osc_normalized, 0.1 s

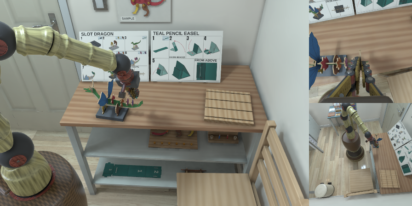R 576 -111 914, 44 18 -88, 39 -92 0, 3. Base. Camera -147 -789 1691, 60 47 -65, 59 -81 -4

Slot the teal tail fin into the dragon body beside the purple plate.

[0.000, -0.001, -0.014, 0.000, 0.000, 0.000, 1.00, 0.000, 0.000, 0.000]
